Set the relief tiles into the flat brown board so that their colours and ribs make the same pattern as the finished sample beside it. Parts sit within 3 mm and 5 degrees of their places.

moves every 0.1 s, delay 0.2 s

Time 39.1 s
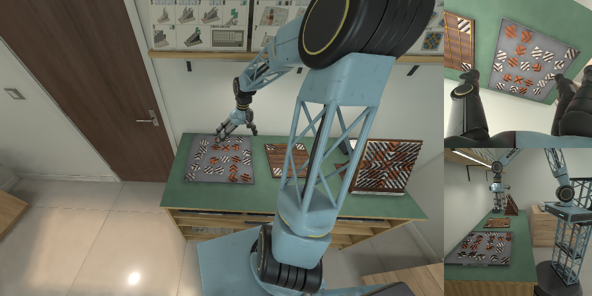C547 R522648417500600500403500474152t500407676i530625657m500590678r470625657e547511326 E486547

R499500499 B503499458
B502499464
R499500500 B502499470
B502499476
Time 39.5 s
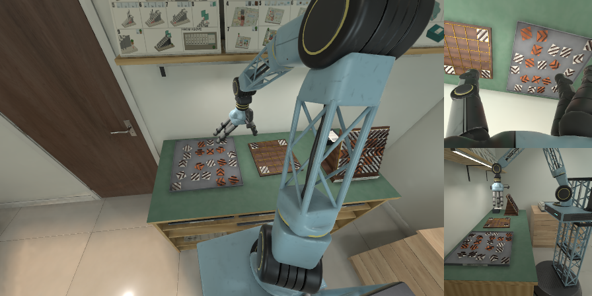C547 R522648417500600500403500474152t500407676i530625657m500590678r470625657e547511326 E486547

B501499483
R499500500 B500499490
hold
hold
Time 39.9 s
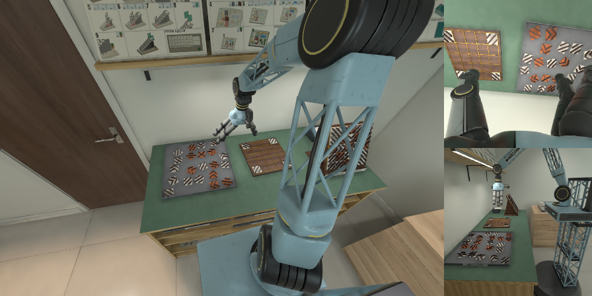C547 R521648417500600500403500474152t500407676i530625657m500590678r470625657e547511326 E486547

hold
R496505502500499500500t500502500m500498500 B500500500
R490511505500497500500t500506500m500494500
R483519509500494500500t500509500m500491500
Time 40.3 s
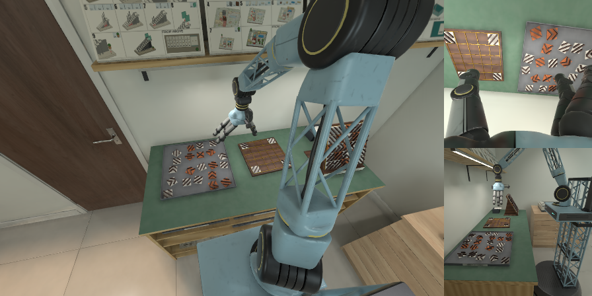C547 R521648417500600500403500474152t500407676i530625657m500590678r470625657e547511326 E486547

R477526512500492500500t500510500m500490500
R470533515500491500500t500510499m500490499
R466538517500490500500t500509499m500490499
R463539519500489500500t500507500m500490500
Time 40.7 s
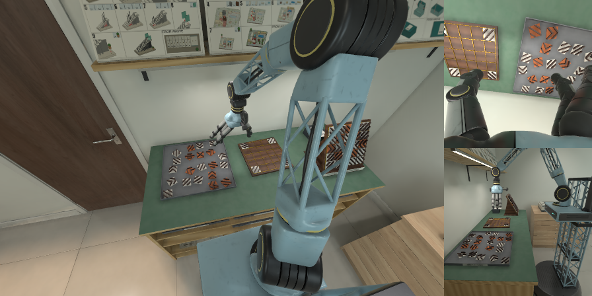C547 R515655420500600500406500467141t500416676i530625657m500580679r470625657e546514334 E486547

R463538519501488500500t500506500m500490500
R463537519501488500500t500507500m500489500
R463536518501488500500t500507500m500489500
R463535518501488501500t500508500m500489500
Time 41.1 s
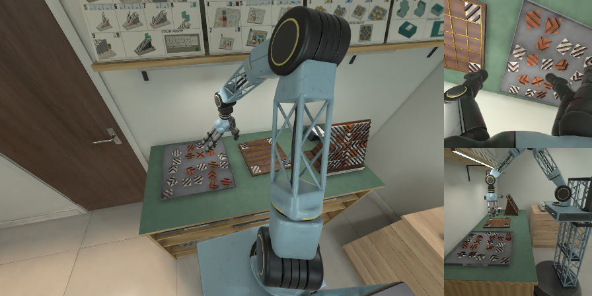C547 R500671427500600499412500453119t500426676i530625657m500568678r470625657e541525350 E486547

R463533518501488501500t500508499m500489500
R464532519501488501500t500509500m500488500
R463531519501489500500t500509500m500488500
R464530519501489500500t500509500m500488500
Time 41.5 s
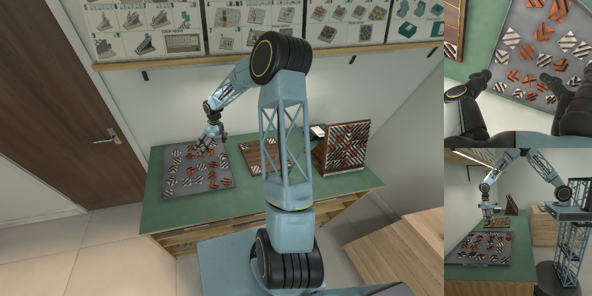C547 R485685434500600499421500439097t500434676i530625657m500554678r470625657e533537364 E486547

R464530518501489500500t500509500m500490500
R467531517501489501500t500509500m500495500
R471530515501491501500t500509500m500497500
R478523512501493501500t500510500
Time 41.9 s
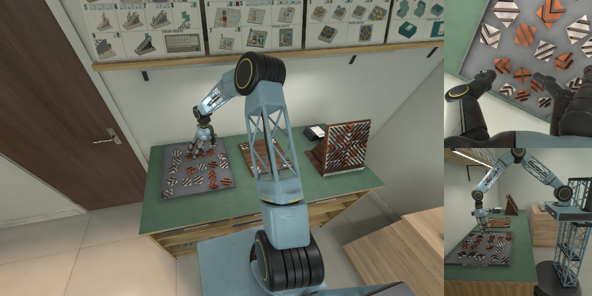C547 R470698442501600499432500427073t500444676i530625657m500540678r470625657e525551375 E486547

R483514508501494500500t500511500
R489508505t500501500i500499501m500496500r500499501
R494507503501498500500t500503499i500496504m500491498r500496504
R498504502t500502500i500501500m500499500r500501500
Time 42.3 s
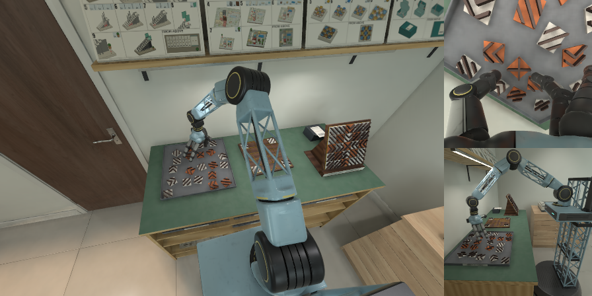C547 R460708447500600499440499420060t500454676i530625657m500538678r470625657e519562381 E486547

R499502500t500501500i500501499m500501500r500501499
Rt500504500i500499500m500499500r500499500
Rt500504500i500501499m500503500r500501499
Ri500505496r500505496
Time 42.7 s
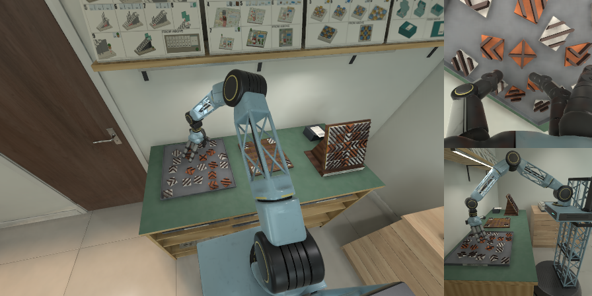C547 R458710448500600500442500419054t500457676i530624658m500534678r470624658e517564382 E486547

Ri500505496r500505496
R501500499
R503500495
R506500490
